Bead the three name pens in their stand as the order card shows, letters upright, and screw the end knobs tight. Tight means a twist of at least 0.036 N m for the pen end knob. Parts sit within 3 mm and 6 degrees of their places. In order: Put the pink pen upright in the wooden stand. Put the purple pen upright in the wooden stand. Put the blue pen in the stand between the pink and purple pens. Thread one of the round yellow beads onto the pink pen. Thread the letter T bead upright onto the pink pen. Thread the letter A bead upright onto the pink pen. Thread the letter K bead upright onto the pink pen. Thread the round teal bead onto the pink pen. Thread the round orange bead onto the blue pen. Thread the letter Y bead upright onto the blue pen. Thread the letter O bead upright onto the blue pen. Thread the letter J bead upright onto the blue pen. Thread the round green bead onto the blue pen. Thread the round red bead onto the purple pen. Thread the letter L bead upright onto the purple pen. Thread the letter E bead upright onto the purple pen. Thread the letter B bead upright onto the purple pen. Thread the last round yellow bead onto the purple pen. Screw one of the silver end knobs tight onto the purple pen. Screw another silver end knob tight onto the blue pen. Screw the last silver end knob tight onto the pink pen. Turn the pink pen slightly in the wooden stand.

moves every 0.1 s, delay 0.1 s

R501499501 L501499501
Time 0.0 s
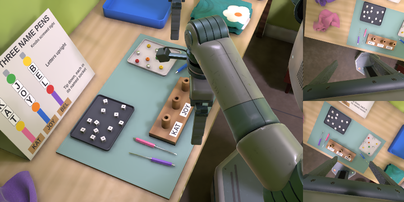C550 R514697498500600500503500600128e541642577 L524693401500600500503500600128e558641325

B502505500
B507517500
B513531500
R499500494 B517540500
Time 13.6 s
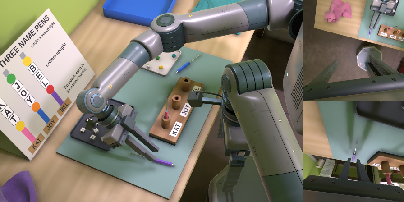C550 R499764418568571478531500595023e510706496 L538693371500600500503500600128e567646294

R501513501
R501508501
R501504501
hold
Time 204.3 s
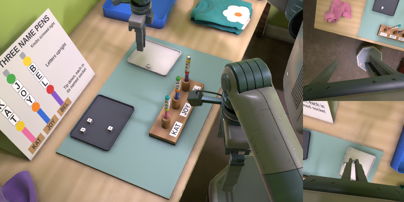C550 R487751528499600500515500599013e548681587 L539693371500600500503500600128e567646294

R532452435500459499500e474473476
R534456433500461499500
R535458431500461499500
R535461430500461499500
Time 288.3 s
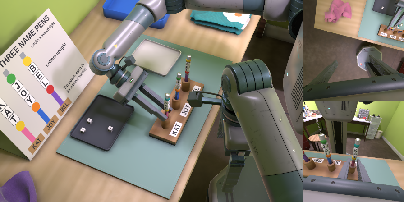C550 R509750448578550462456501410026e513697535 L538693371500600500503500600128e567646294

R485483509500501501500
R475467514502502505500
R469453517504504509500
R468442517507506514500
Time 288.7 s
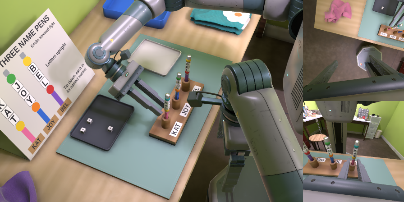C550 R503742451575553461454500411026e513691536 L538693371500600500503500600128e567646294

R471439515510507517500
R477445512511508518500e506440511
R484457508510507516500e507448508
R491473505507505511500
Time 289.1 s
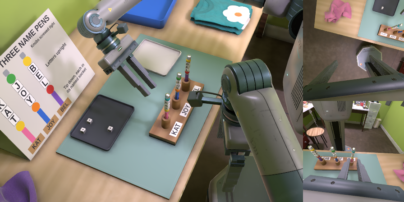C550 R494725455561570462447500415026e515672540 L538693371500600500503500600128e567646294

R496486503
R500494502501501503500
R501498501
hold
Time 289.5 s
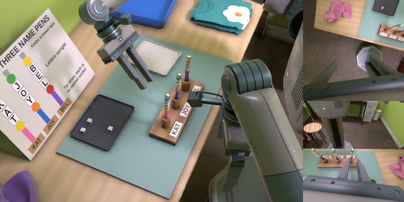C550 R493722456556574463445500417026e516667541 L538693371500600500503500600128e567646294

hold
R506494505505500507500
R514490510510500515500
R529487518516500523500
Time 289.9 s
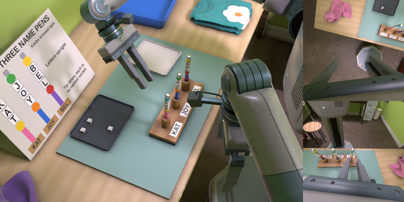C550 R494721457551579466445500417026e517664543 L538693371500600500503500600128e567646294

R545489525518500527500
R556494530520500530500
R561501533521500531500
R550506529520500529500
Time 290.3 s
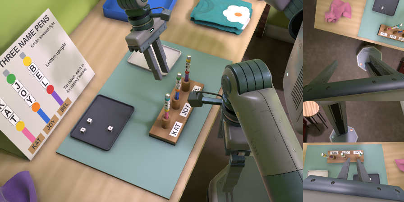C550 R509719465523596484445500417026e527646553 L539693371500600500503500600128e567646294

R535509522517500524500
R518508513511499517500
R508505506506499509500
R503502503
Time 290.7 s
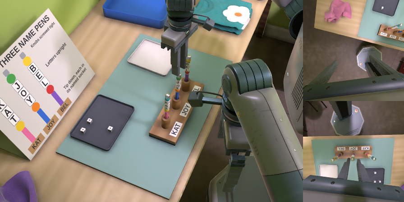C550 R518721470501600499445499417026e532635552 L538693371500600500503500600128e567646294

R502500502501500501500
hold
hold
hold
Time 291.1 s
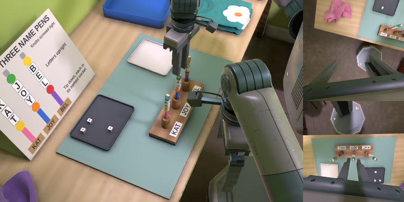C550 R518722471500600500445500417026e532634552 L538693371500600500503500600128e567646294

hold
R501506500
R502513500
R502516500
R502515501
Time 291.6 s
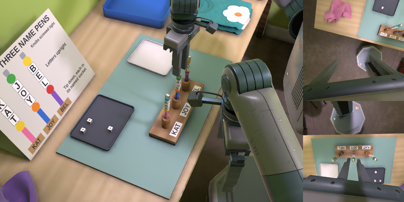C550 R518724470500600500445500417026e531636552 L538693371500600500503500600128e567646294

hold
R502505501
hold
hold
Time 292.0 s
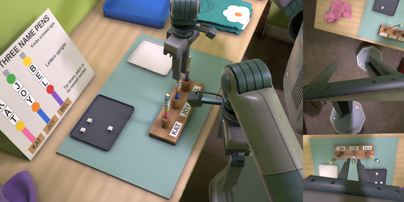C550 R518727470500600500445500417026e531637552 L538693371500600500503500600128e567646294

hold
R501499501500500500484
hold
hold
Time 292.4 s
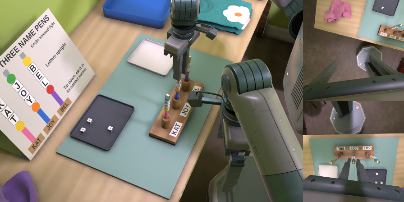C550 R518727470500600500445500417014e531637551 L538693371500600500503500600128e567646294

hold
R500499500500501500500
R499499499500505500500
R498499498500509500500
R499499498500509500500
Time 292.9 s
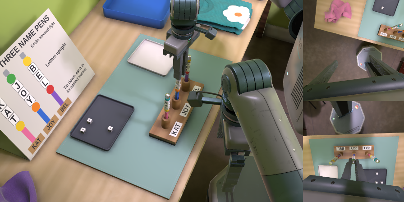C550 R518727470500600500442500419014e530637551 L538693371500600500503500600128e567646294

hold
hold
hold
hold
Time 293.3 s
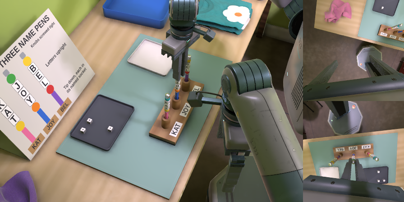C550 R517727470500600500438500422014e530637550 L538693371500600500503500600128e567646294

R501499501500500500512
hold
hold
hold
R500498501
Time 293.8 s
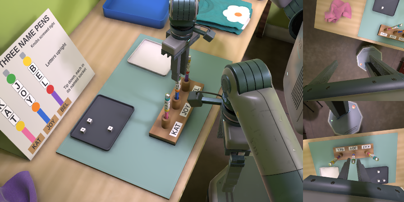C550 R517727470500600500438500422026e530637550 L538693371500600500503500600128e567646294

R497488505
R491477511e511491510
R480469524
R469467536
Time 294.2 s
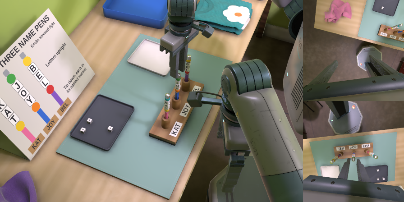C550 R515722472500600500438500422026e533635553 L538693371500600500503500600128e567646294

R460472545
R456478549
R460488545
R468495536
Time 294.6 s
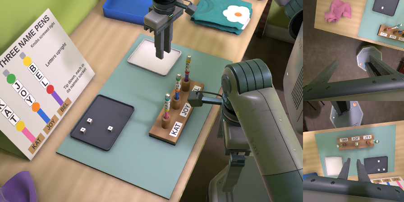C550 R501714486501600500438500422026e538637562 L538693371500600500503500600128e567646294

R481499523
R491500512
hold
hold
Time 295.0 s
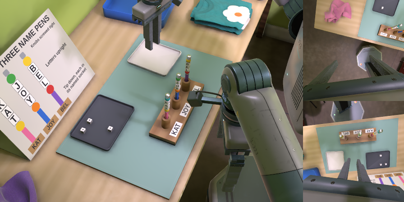C550 R496714492501600500438500422026e539639565 L538693371500600500503500600128e567646294

hold
hold
hold
hold
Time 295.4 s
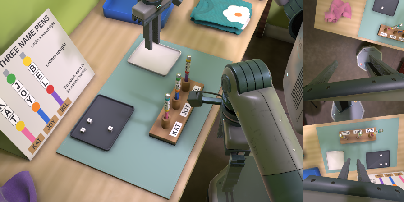C550 R496714492500600500438500422026e539639565 L538693371500600500503500600128e567646294

hold
hold
hold
hold
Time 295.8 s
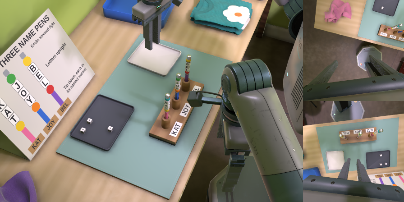C550 R496714492500600500438500422026e539639565 L538693371500600500503500600128e567646294

done
